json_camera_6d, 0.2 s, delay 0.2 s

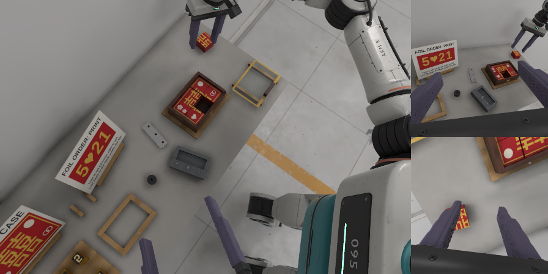R -7 -297 888, -17 38 91, -90 32 -30, 62. L -46 152 489, -33 -66 67, 82 -56 -15, 128. Camera 859, 9 -30 -95
{"right": {"position": [-0.007, -0.297, 0.888], "rotation": [0.405, 0.869, -0.284, -0.899, 0.321, -0.298], "gripper": 0.062}, "left": {"position": [-0.046, 0.152, 0.489], "rotation": [-0.474, -0.495, -0.728, 0.815, -0.559, -0.150], "gripper": 0.128}}

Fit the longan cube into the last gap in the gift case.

{"right": {"position": [0.003, -0.337, 0.937], "rotation": [0.658, 0.752, 0.026, -0.719, 0.639, -0.274], "gripper": 0.062}, "left": {"position": [-0.046, 0.152, 0.490], "rotation": [-0.474, -0.495, -0.728, 0.815, -0.559, -0.150], "gripper": 0.128}}
